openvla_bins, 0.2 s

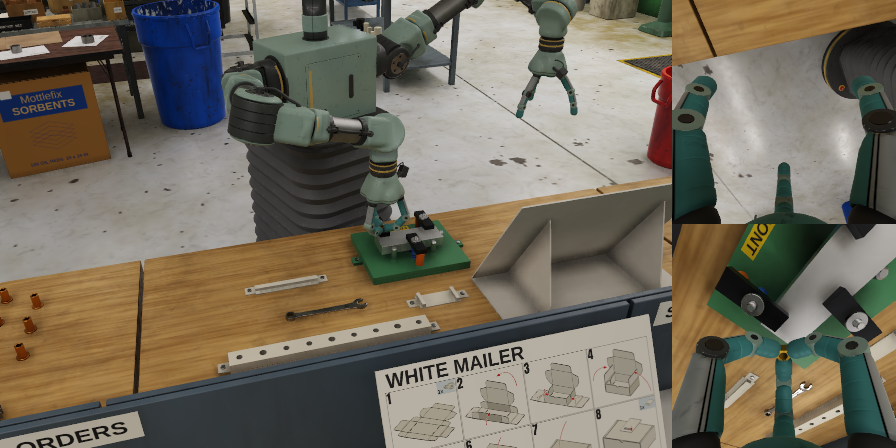R 104 16 1335, 2 85 52, 42 47 -78, 8, tips 0 -13 132, 10 6 132, -10 6 132. L 544 -312 1554, 3 85 52, -83 31 -46, 142, tips 0 82 147, 71 -41 147, -71 -41 147. Base. Camera 788, -3 -86 -52

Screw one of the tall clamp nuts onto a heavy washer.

156 110 142 127 108 117 0 128 128 128 128 128 128 128 128 128 128 128 128 128 128 128 255 128 128 128 128 128 128 128 128 128 128 128 128
